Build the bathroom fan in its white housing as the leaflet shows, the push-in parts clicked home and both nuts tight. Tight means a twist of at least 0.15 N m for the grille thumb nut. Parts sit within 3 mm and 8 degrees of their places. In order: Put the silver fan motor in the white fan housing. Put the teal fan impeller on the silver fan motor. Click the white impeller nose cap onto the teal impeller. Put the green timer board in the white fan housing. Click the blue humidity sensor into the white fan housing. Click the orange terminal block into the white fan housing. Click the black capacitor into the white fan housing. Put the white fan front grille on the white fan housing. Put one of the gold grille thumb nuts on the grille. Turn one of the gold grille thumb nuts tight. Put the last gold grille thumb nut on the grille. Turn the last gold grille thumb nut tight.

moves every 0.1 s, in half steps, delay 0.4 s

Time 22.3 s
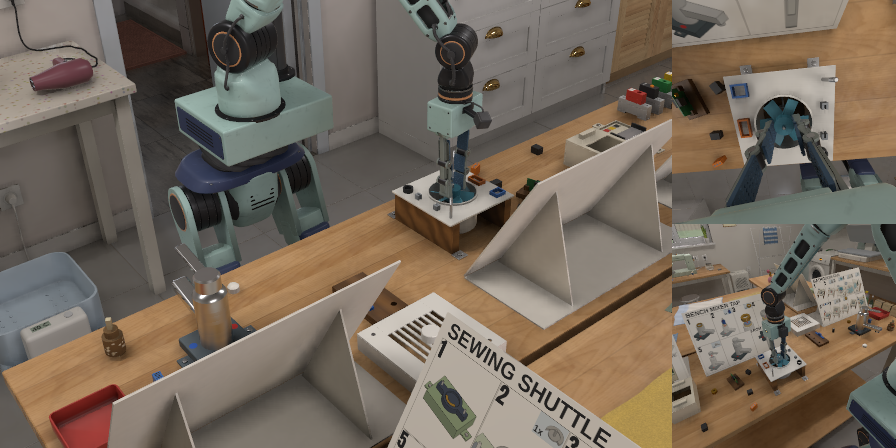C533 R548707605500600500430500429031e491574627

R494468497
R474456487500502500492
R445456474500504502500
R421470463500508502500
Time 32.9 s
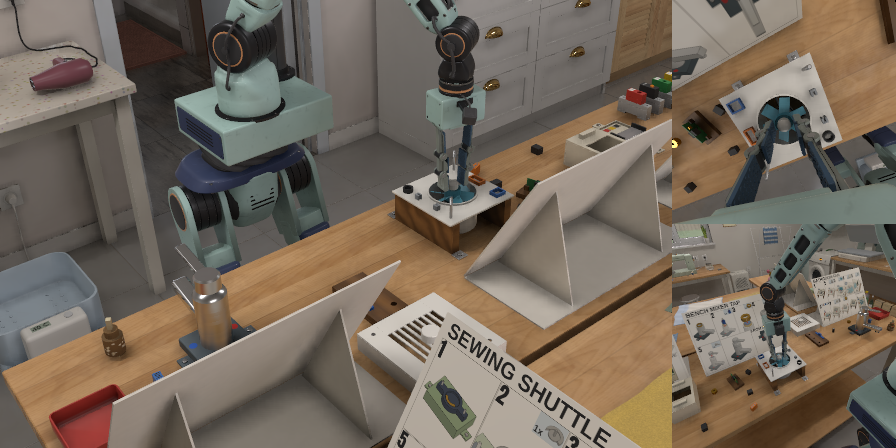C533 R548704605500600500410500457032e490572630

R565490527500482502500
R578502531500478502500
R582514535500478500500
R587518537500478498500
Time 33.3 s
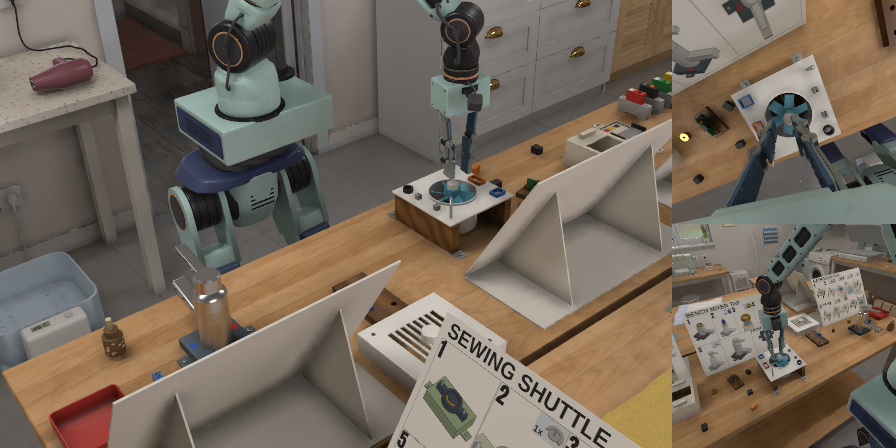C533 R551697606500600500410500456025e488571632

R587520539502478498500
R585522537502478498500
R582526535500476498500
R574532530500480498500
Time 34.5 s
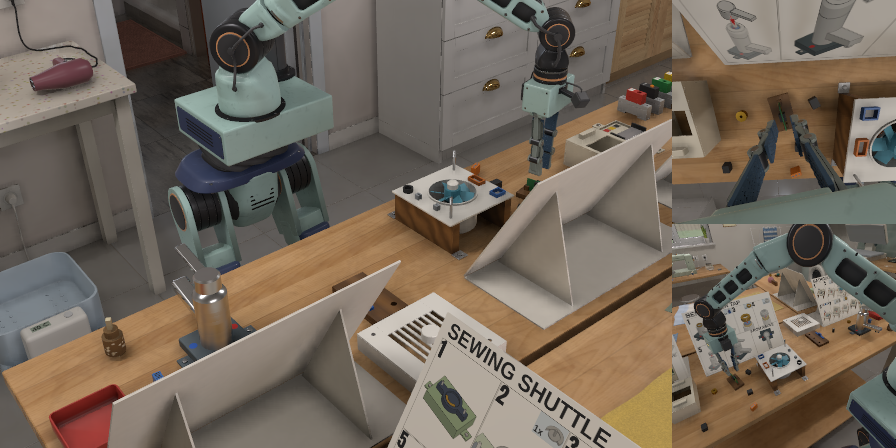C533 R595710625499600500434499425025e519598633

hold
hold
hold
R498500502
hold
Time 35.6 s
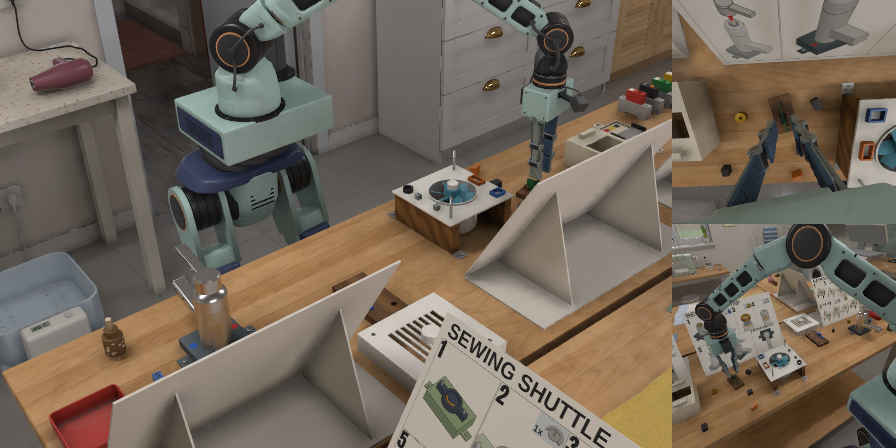C533 R595711625500600500433500425025e519598634

R498518500
R500506500
hold
R500500500500500500475
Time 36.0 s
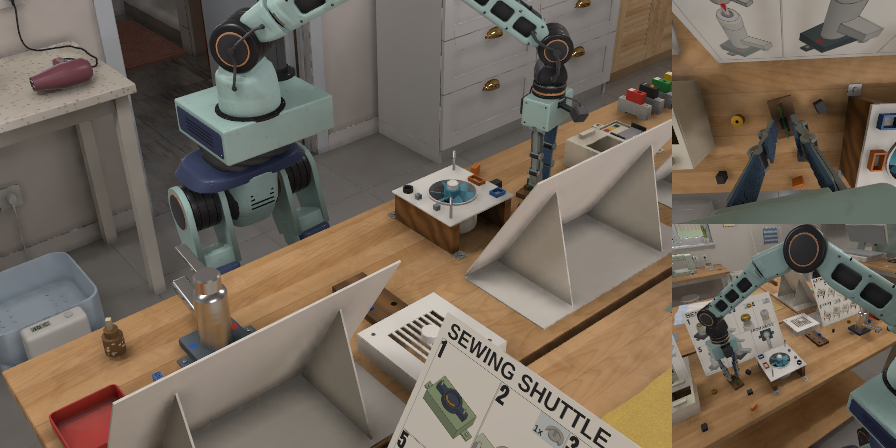C533 R595716625500600500434500425025e521602632

hold
hold
hold
hold
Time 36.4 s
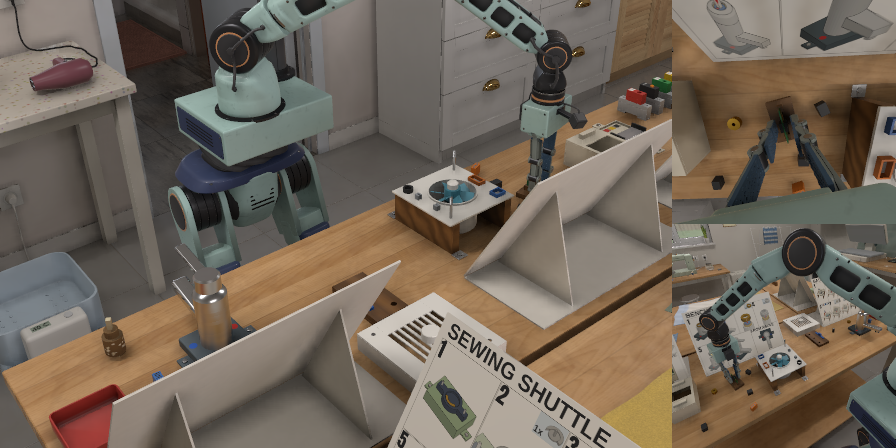C533 R595720625500600500434500425025e522603632

hold
hold
hold
R500476500
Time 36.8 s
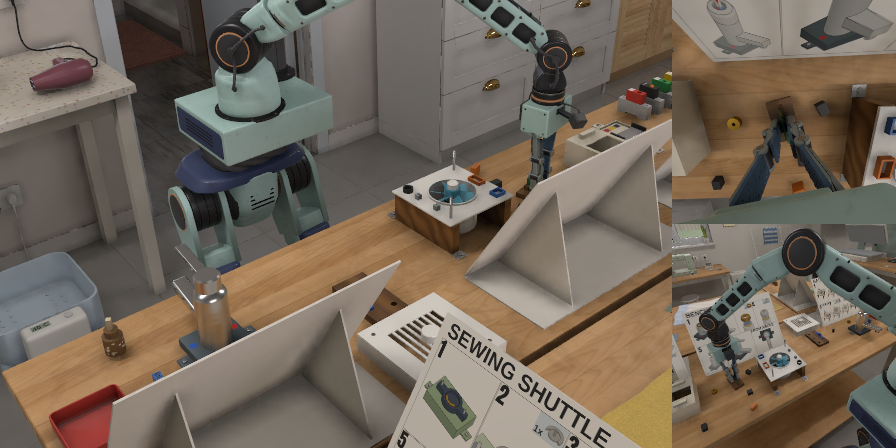C533 R595720625500600500434500425012e522603632

R498450498
R489422495
R477412489
R453418477500504500500
R428440466500510502500
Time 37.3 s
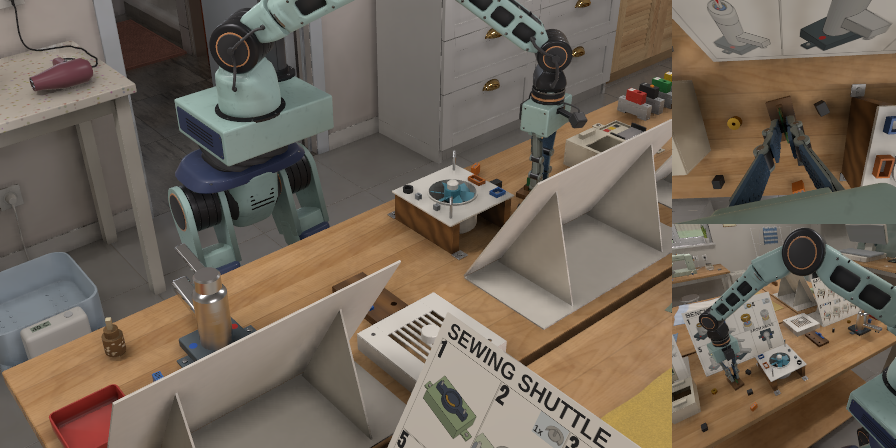C533 R595718625500600500434500425012e521602632

R415462457500512502500
R406480454500510502500
R402490453500510502500
R402492453500510502500
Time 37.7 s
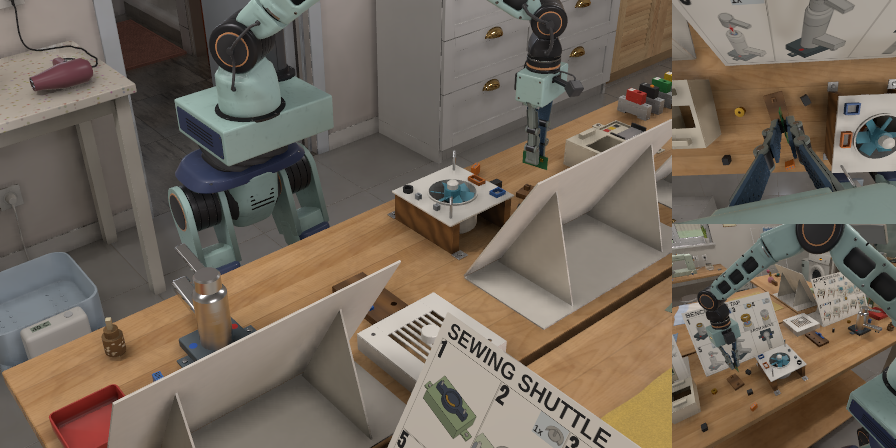C533 R592702623500600500434500425012e512590632

R402492453500510502500
R402494453500510502500
R404496454500512502500
R406502454500512502500
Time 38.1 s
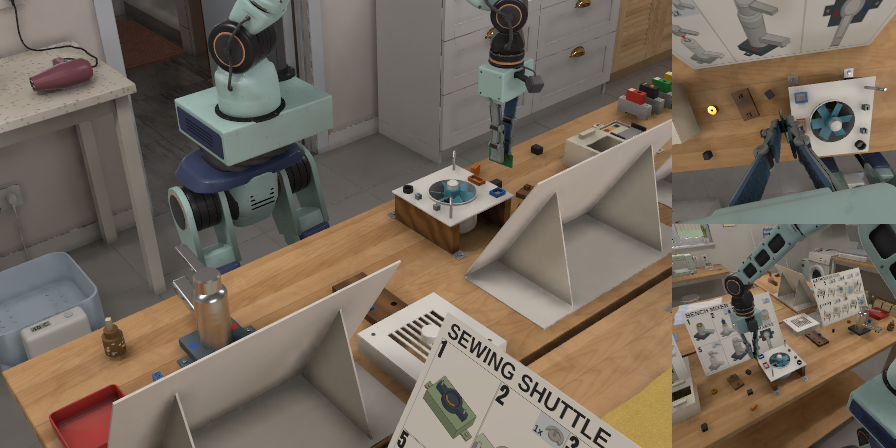C533 R572695614501600500428500431012e498577630

R419514461500508502500
R440526471500506502500
R466534484
R485534494
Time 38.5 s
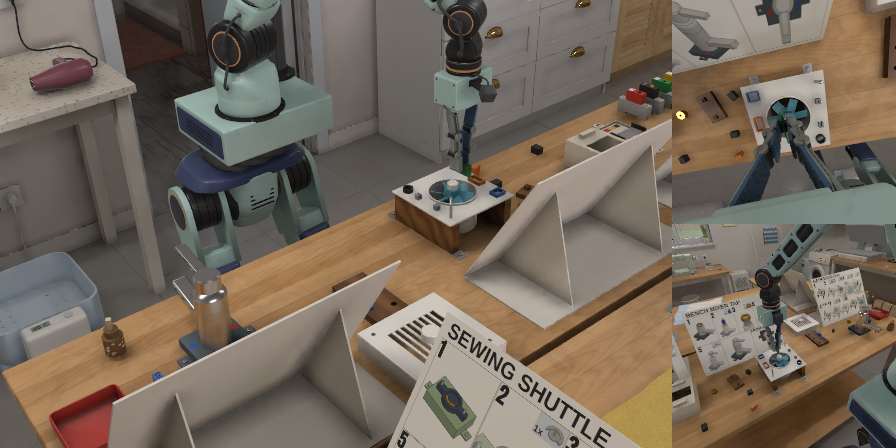C533 R548694603501600500422500438012e484569630

R496522496
hold
R498500500
hold
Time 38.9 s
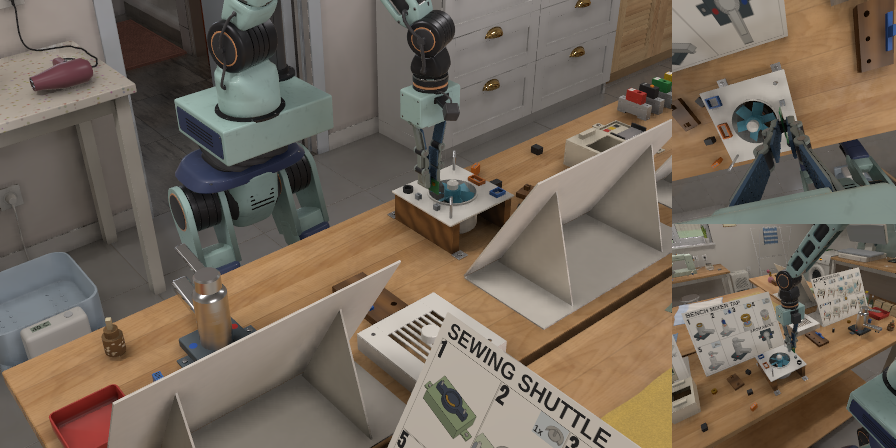C533 R535699596500600500419500441012e480568628

hold
R502500500
R502502500
R502506498
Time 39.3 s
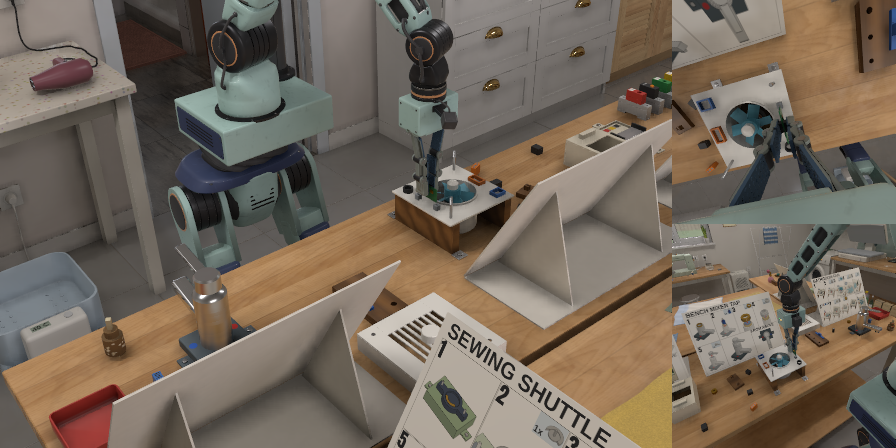C533 R534701596500600500419500441012e481569627

R502508496
R502508498
R500508500
hold
hold
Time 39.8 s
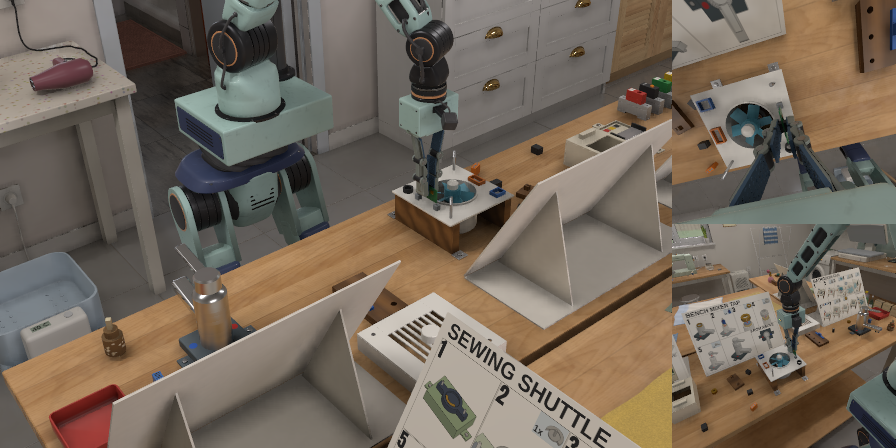C533 R534702596500600500419500441012e481569626

R500500500
hold
hold
R500504500
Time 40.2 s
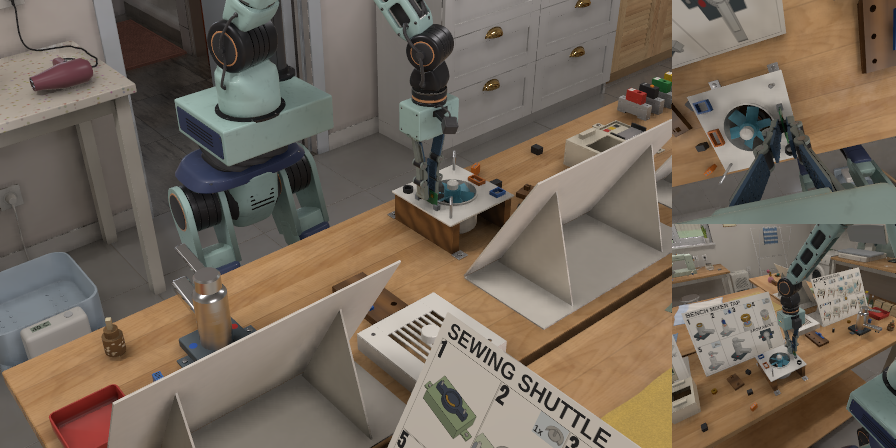C533 R534704595500600500419500441012e482570626

R500508500
R500510500
R500510500
hold
R500504500
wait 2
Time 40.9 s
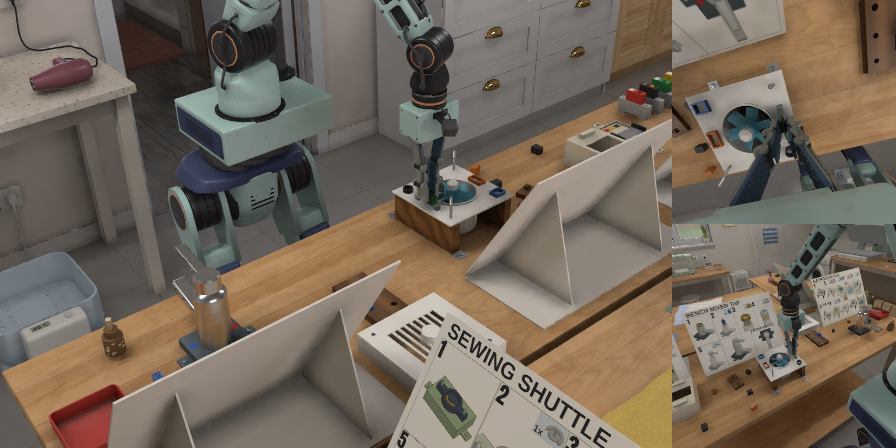C533 R534705595500600500419500441012e483570625

R500500500
hold
hold
hold
R500500500500500500511
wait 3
R500492500
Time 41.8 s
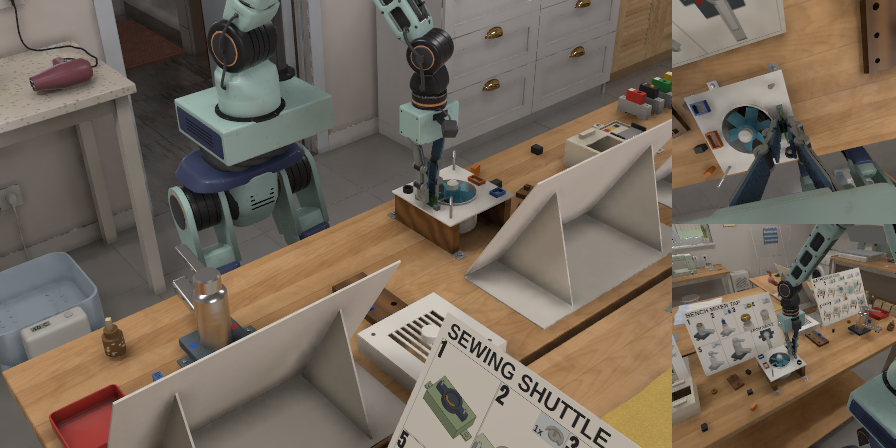C533 R534705595500600500419500441012e483570625

R498472500
R491450495
R478430480
R460426464500500500503
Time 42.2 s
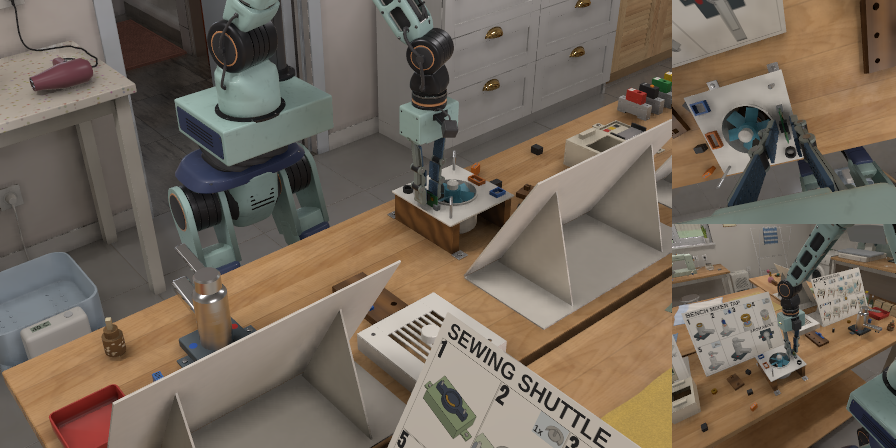C533 R534705595500600500419500441023e483570625

R442440446
R428464436
R422482430
R419490429
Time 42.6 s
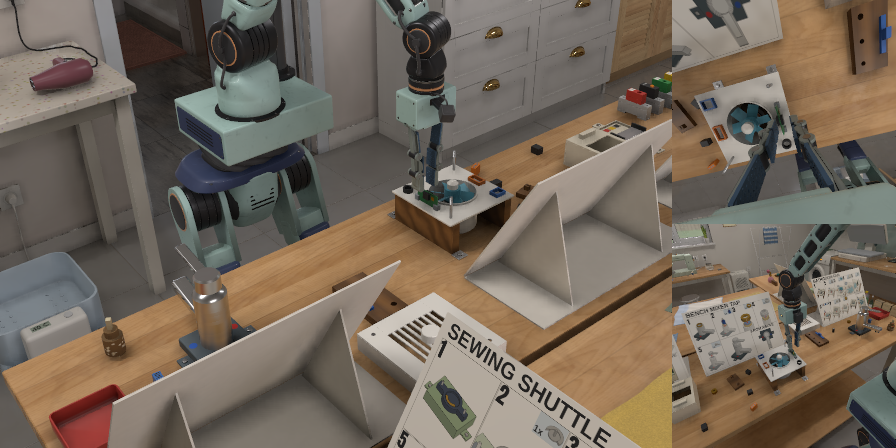C533 R532695594500600500419500441023e477567629

R420494431
R417492427
R419492429
R419492429
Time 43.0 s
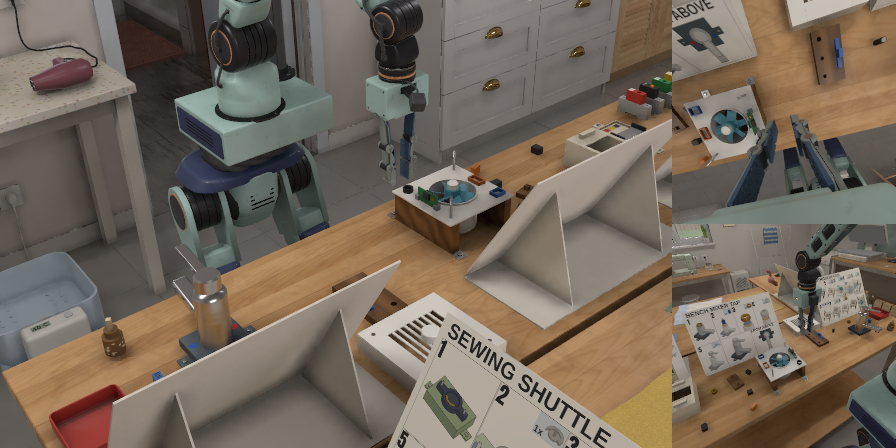C533 R517686580500600500419500441026e467563630

R422494430
R419494429
R420492431
R422492430
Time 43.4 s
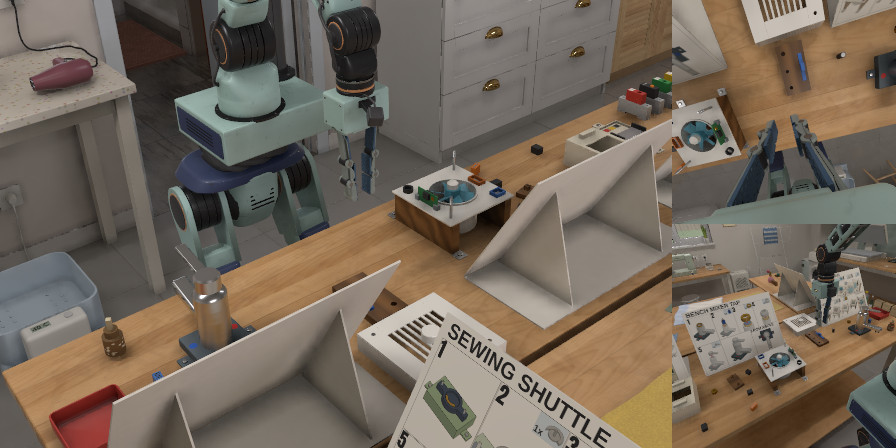C533 R499684565500600500419500441026e462563626

R421492428
R419492427
R419492429500502500500
R420492431
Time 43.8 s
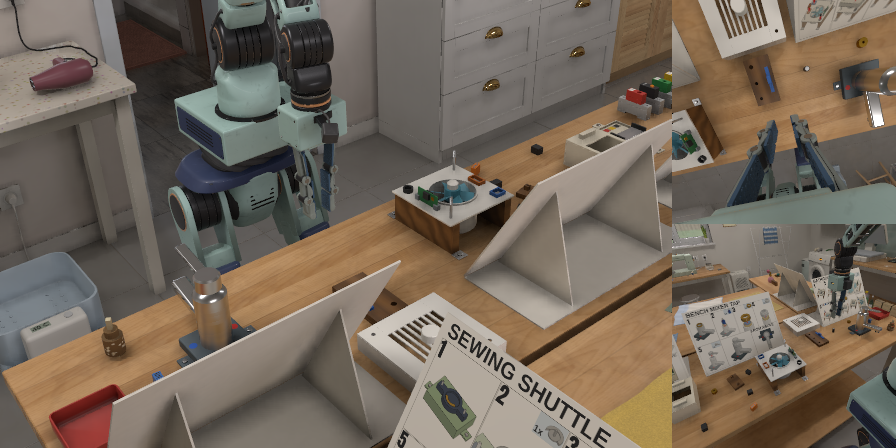C533 R481682550500600501419500441026e459565620

R419494429
R420494431
R420492431
R419492429
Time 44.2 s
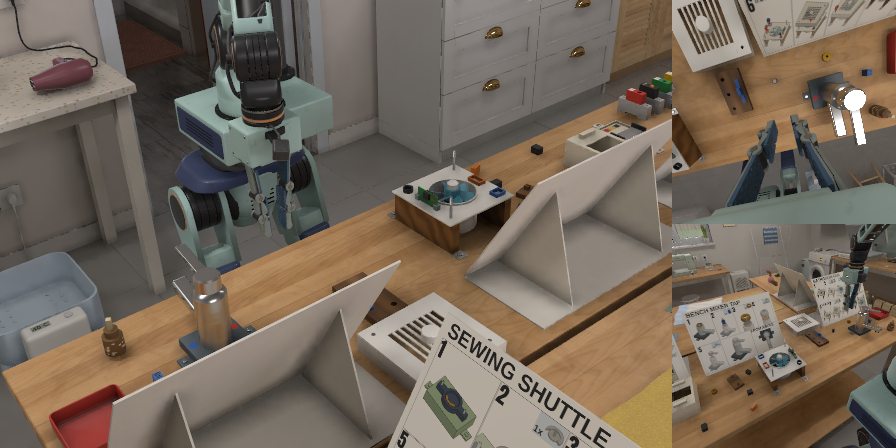C533 R464681534500600501419501442026e455569610

R421494428
R419498429
R422506430
R426518436
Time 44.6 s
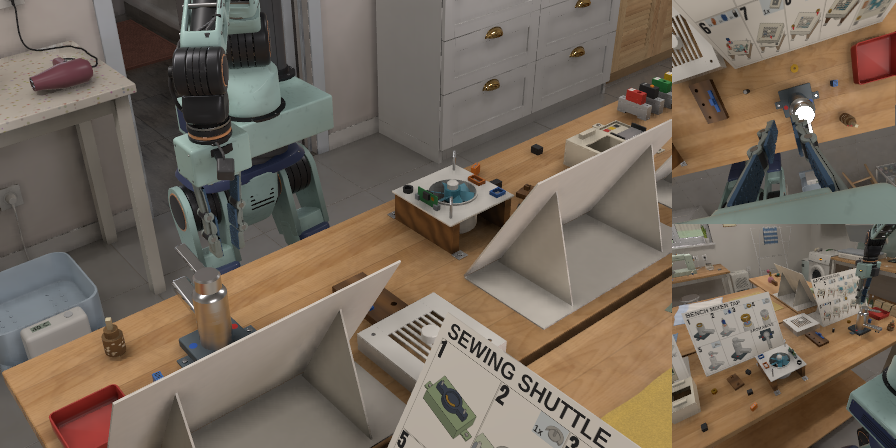C533 R448679521500600501419501442026e449576599

R442538448
R460556464
R477568478
R489574489
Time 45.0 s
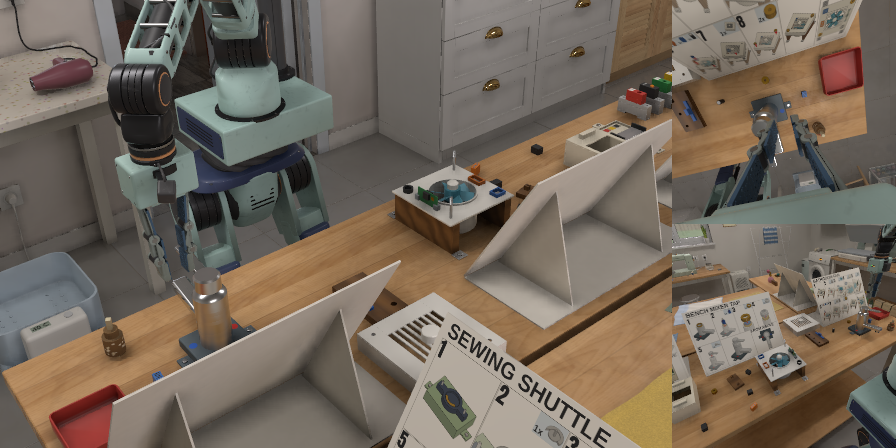C533 R430678506500600501419501442026e442587587

R496576496
R500574500498502500500
R500574500
R500568500
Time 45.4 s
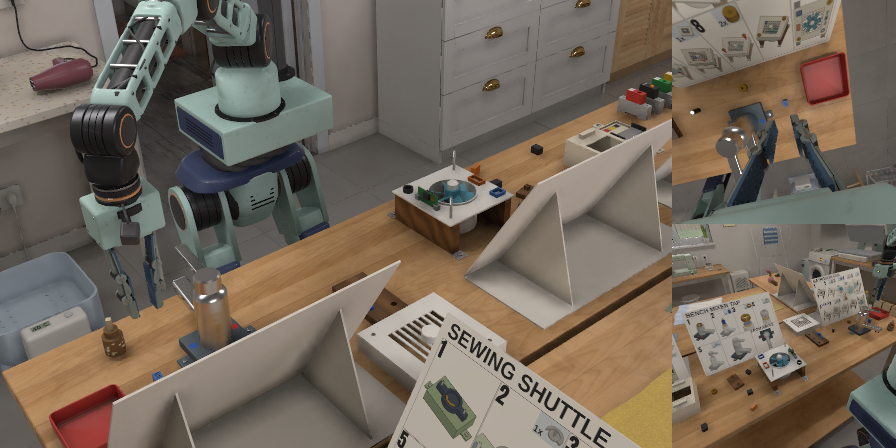C533 R418689495500600501419501442026e436600578

R500556500
R500536500
R500518500
hold
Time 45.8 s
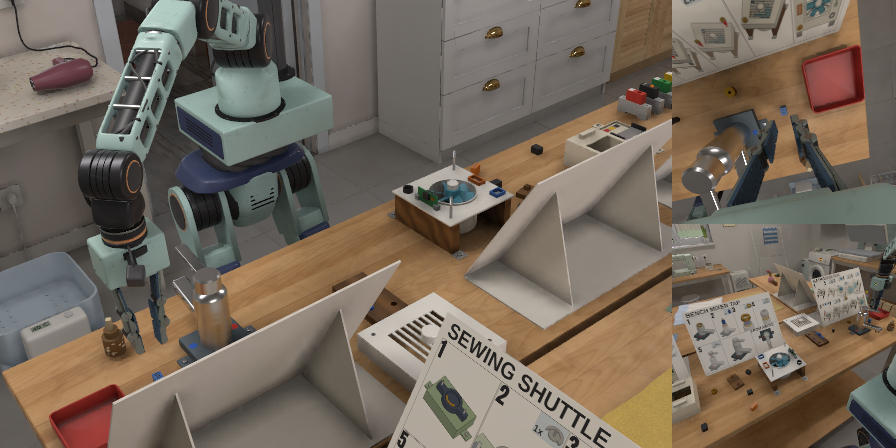C533 R418706495500600501418501443026e435605575

hold
hold
hold
hold
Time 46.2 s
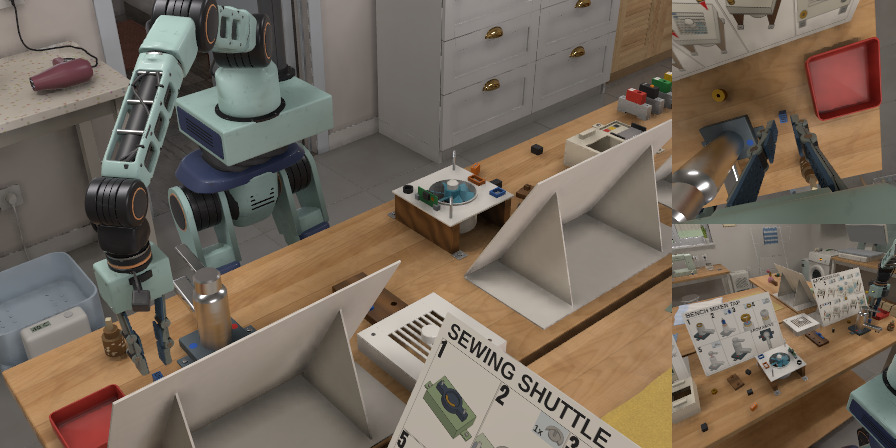C533 R417715495500600501418500443026e435609573

R502500500
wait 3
R500510498500504500500
R502520498500508500500
R502528498500508500500
R502528498500506500500
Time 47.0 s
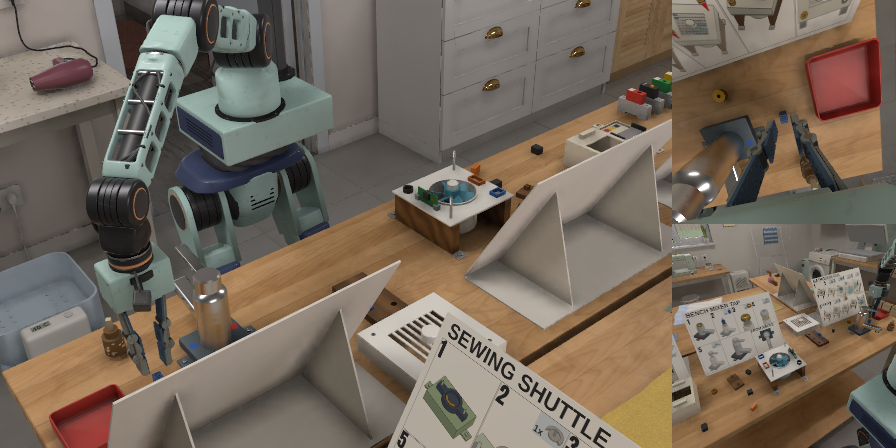C533 R418715495500600500418500443026e435609573

R500526500500504500500
R500520500
R500512502
R500504500
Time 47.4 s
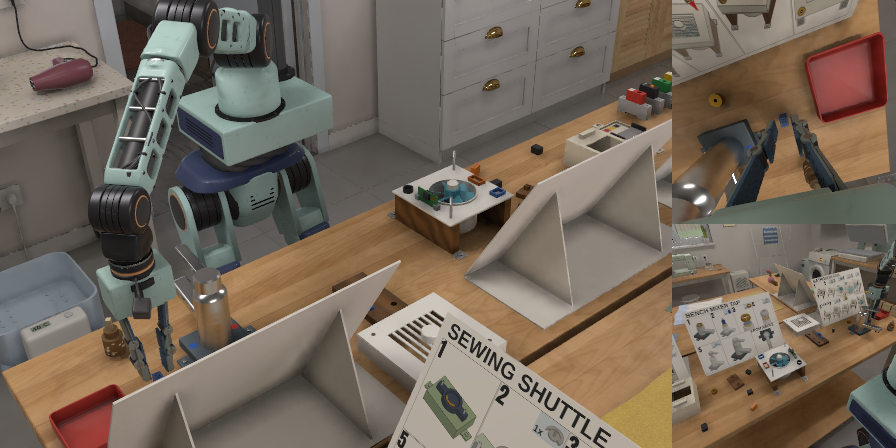C533 R418718494500600500416500446026e435611572

hold
R500500500500500500474
hold
hold
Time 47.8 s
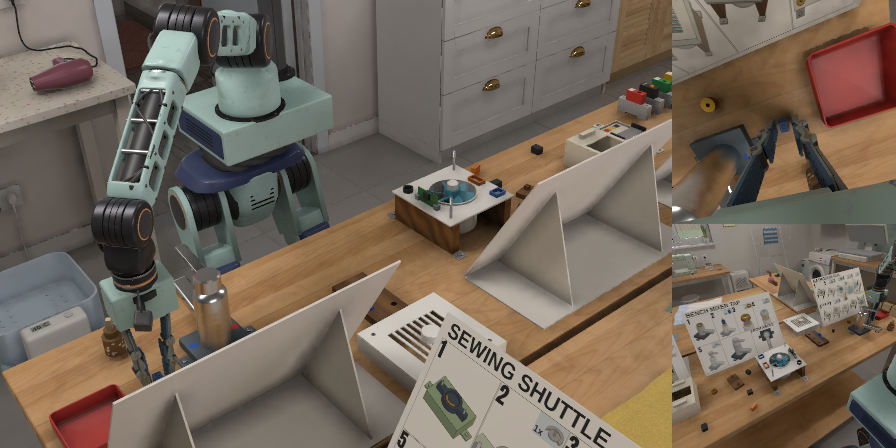C533 R418723494500600501415500448026e435614571

hold
hold
hold
hold
hold
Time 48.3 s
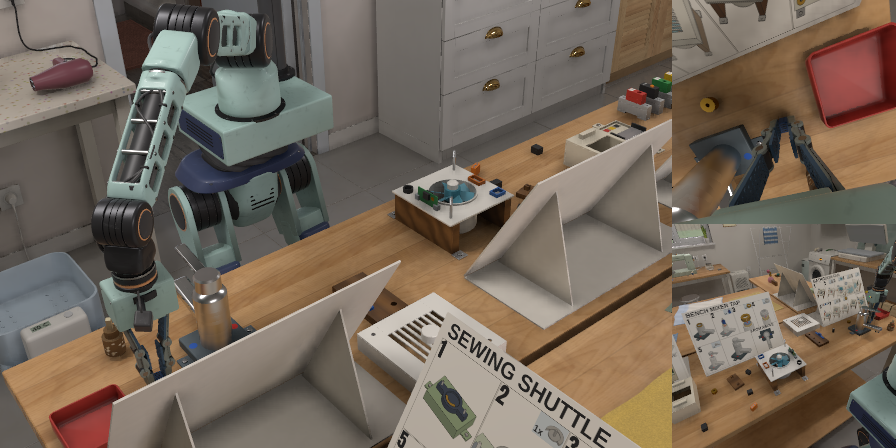C533 R418723494500600501415500448014e435614571

R500476500
R500450498
R500424500
R500408500
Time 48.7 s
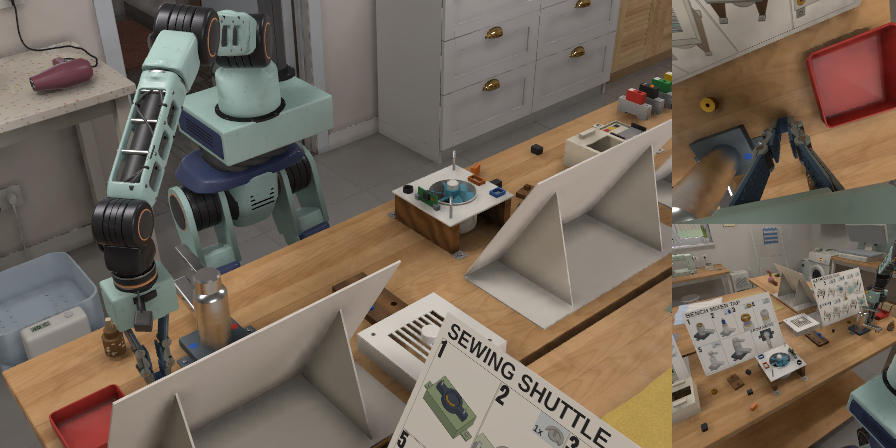C533 R418723494500600501415500448013e435614571

R500398500
R500396500
R504394504
R515400510500502500500
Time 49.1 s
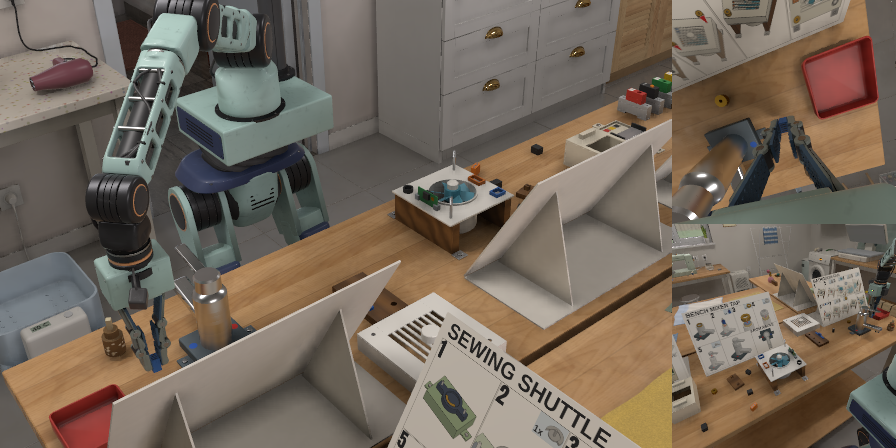C533 R418710494500600500415500448013e436609573

R537414524500508500500
R557432540502516500500
R575462554502522500500
R583486561502526500500
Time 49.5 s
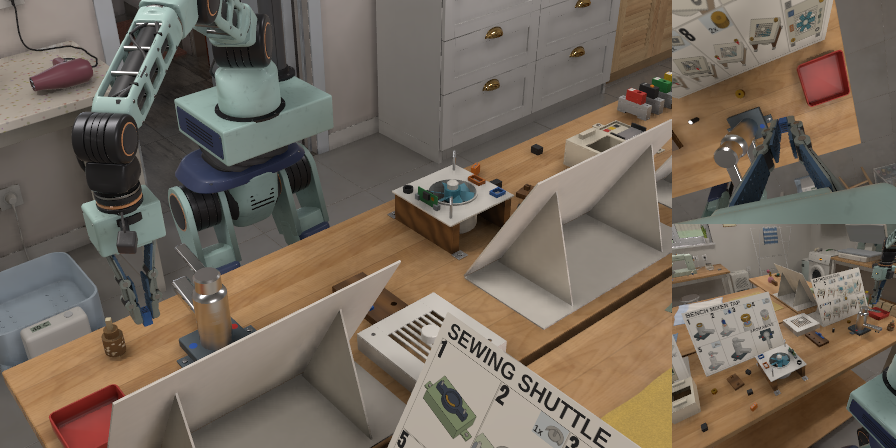C533 R419688495500600500415500448013e436600578

R586502563502526500500
R588508563502524500500
R583508561502524500500
R583508561502524500500
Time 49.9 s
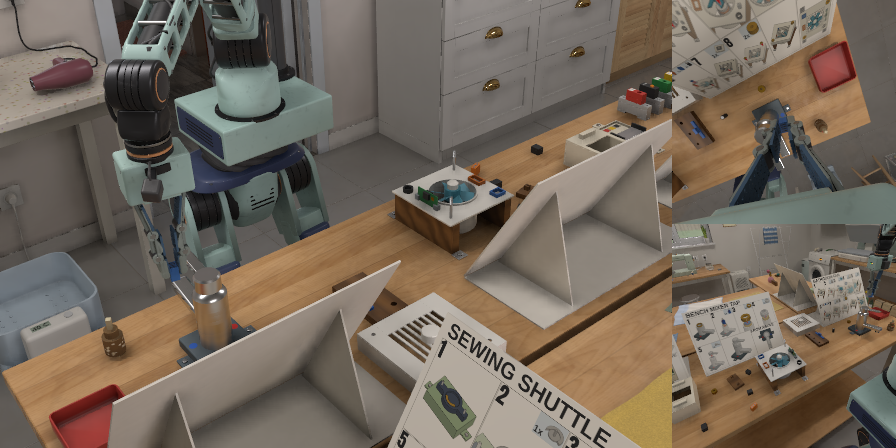C533 R430676502500600500410500457013e443587587

R586508563502524500500
R585508561500524500500
R585508561500524500500
R586508563502524500500
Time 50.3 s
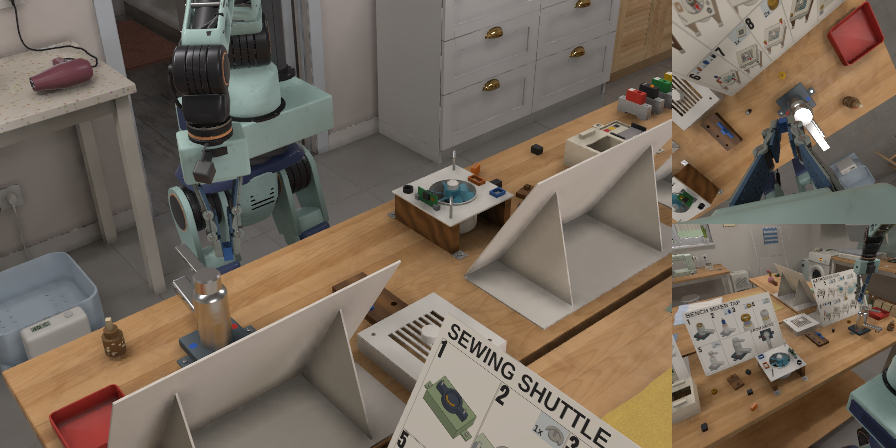C533 R449677516500600500403500475013e452577598

R585508561502524498500
R585510561502524498500
R583510561502524500500
R585508561500524500500
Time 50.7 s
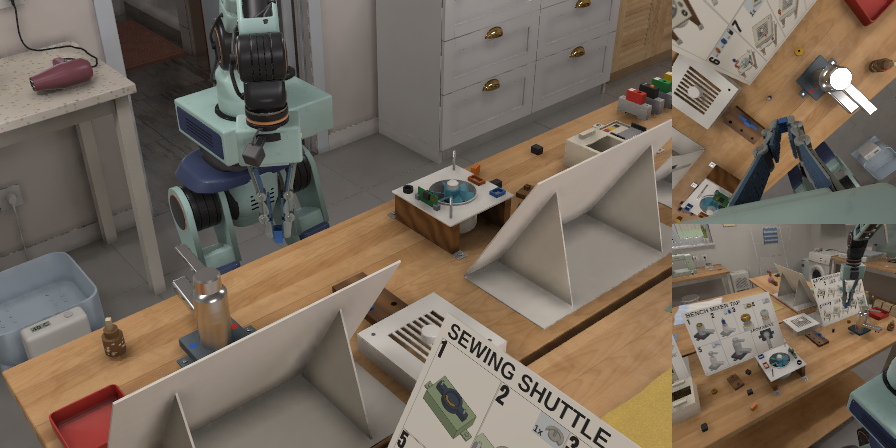C533 R470679531499600500400499496013e460571608

R585508561500524500500
R586508563500524498500
R586508563502524498500
R583508561502524500500
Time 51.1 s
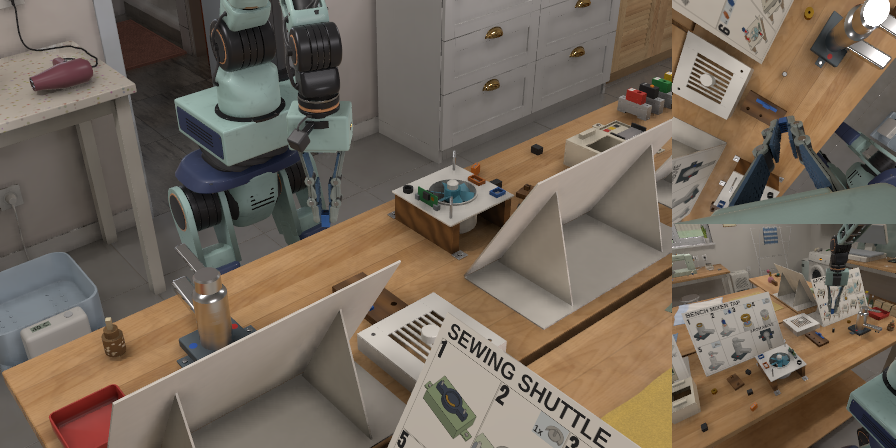C533 R489681544500600500401500515013e466568616

R583510561500524500500
R585510561500524498500
R583508561500524498500
R583508561500524500500
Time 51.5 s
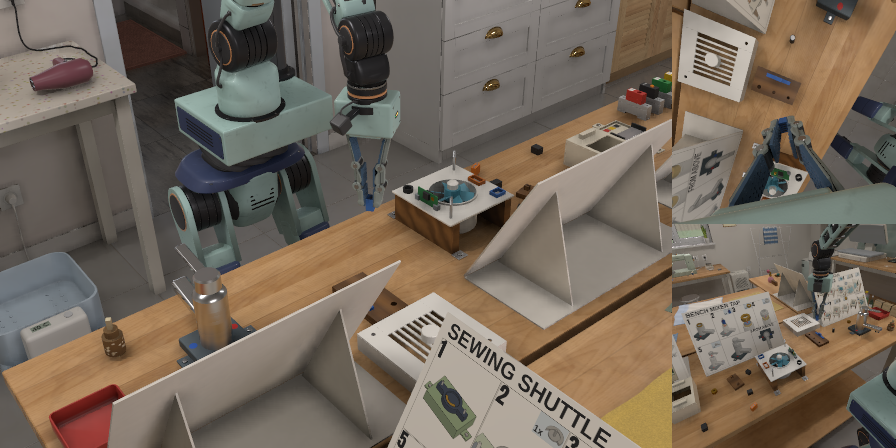C533 R508683558500600500406500533013e471567623

R588508563500524500500
R585508561502524498500
R583508561502524498500
R583510561500524498500
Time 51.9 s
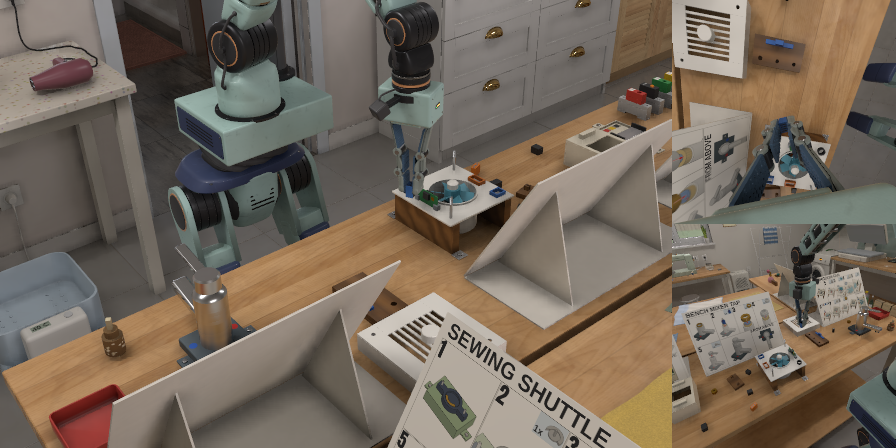C533 R527685571500600500413500550013e478567627

R588510563500526500500
R583512561500526500500
R577522556500526498500
R568532549500524498500
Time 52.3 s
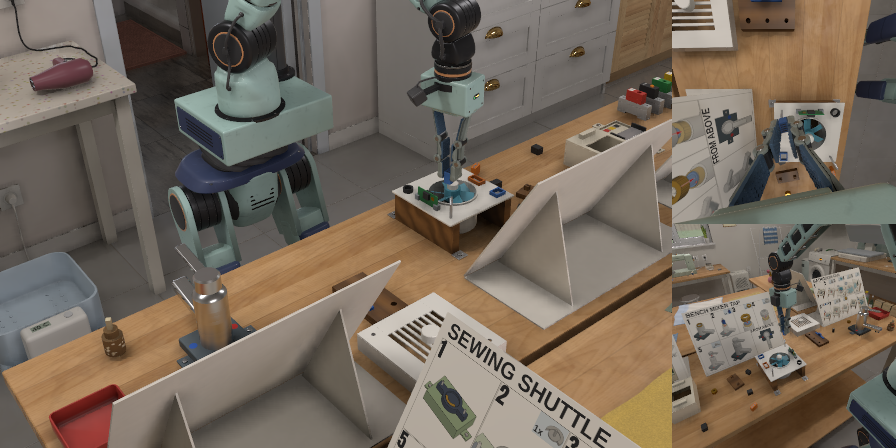C533 R545687585500600500424500565013e486570631

R550540535500514498500
R533548522
R515546512
R507540505
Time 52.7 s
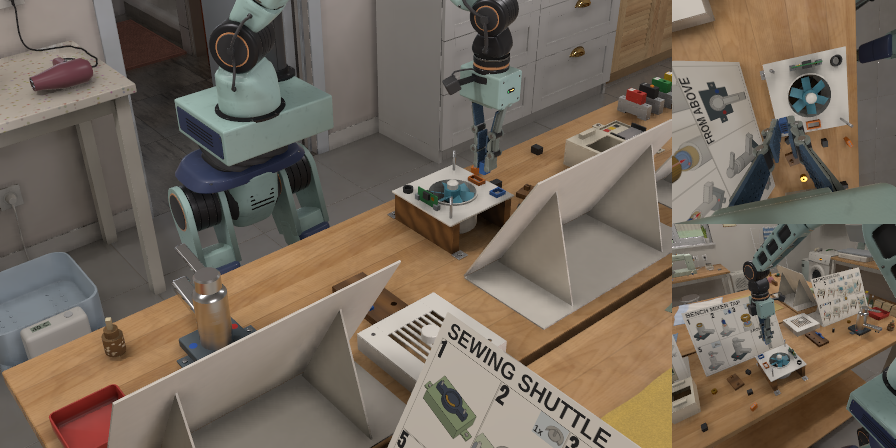C533 R563691597500600500438500578013e497575636

R502522502
R500506500
hold
hold
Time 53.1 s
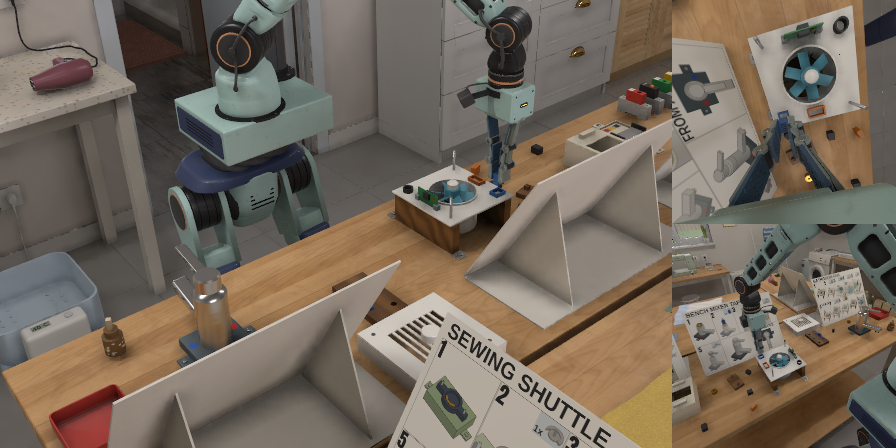C533 R570700602500600500441500581013e505581637

hold
R498502500
R498504498
R498508498
R498508498
R498508500
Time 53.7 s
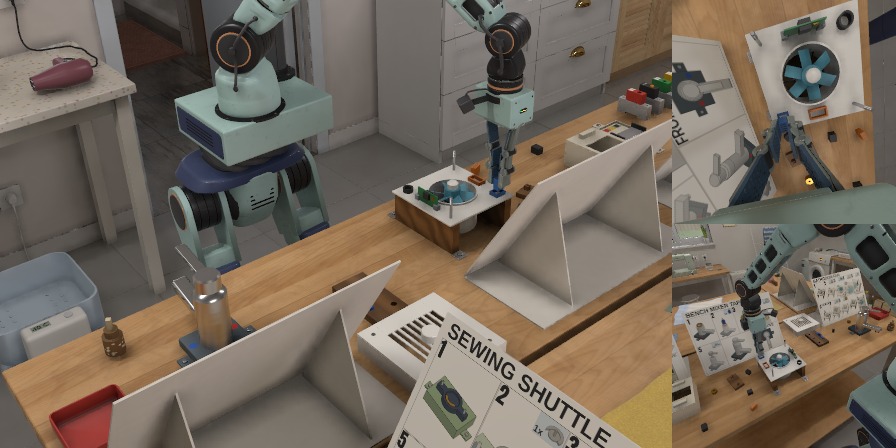C533 R570702602500600500441500581013e506582636

hold
R500504500
hold
hold
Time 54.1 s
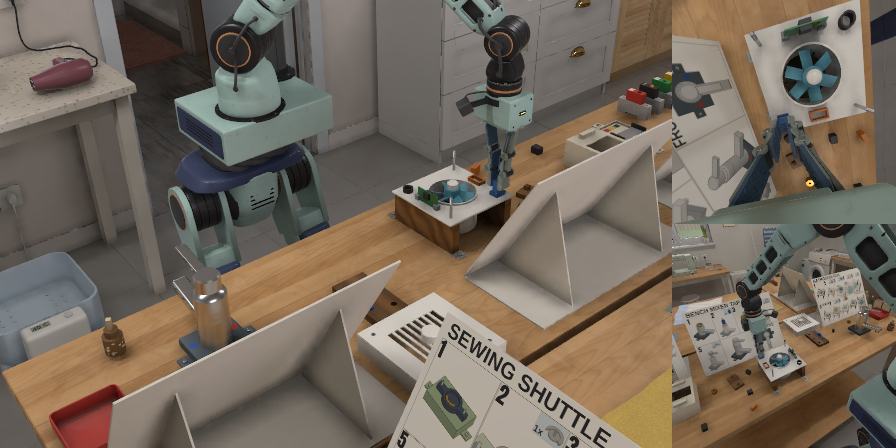C533 R569704601500600500441501581013e506583636

R500514500
R500526500
R500520500
hold
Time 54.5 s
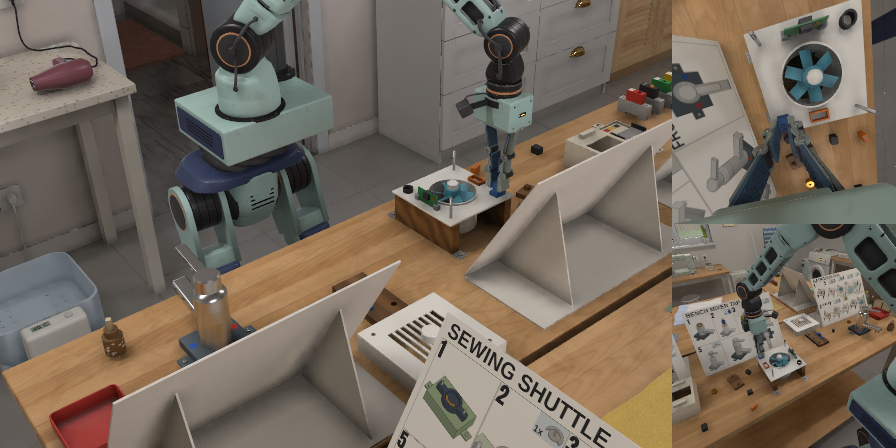C533 R569704602500600500441500581013e506583636

R500508498
R500498498
R500496498
hold
